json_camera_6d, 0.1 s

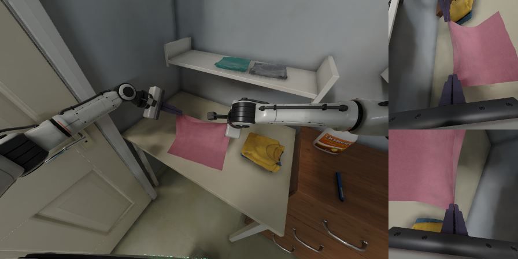R 165 -25 602, 13 6 99, 23 -97 3, 2. L -76 -86 650, 66 17 73, -22 97 -3, 2. Base. Head 3 46. Camera 1374, 0 -70 -72
{"right": {"position": [0.165, -0.025, 0.602], "rotation": [-0.966, -0.219, 0.141, 0.226, -0.974, 0.031], "gripper": 0.002}, "left": {"position": [-0.076, -0.086, 0.650], "rotation": [0.716, 0.144, -0.683, -0.223, 0.974, -0.029], "gripper": 0.002}, "base": [0.000, 0.000, 0.000], "head": [0.049, 0.798]}

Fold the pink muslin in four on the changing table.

{"right": {"position": [0.168, -0.023, 0.616], "rotation": [-0.966, -0.221, 0.136, 0.226, -0.974, 0.016], "gripper": 0.000}, "left": {"position": [-0.074, -0.083, 0.665], "rotation": [0.713, 0.151, -0.685, -0.216, 0.976, -0.010], "gripper": 0.000}, "base": [0.000, 0.000, 0.000], "head": [0.051, 0.798]}
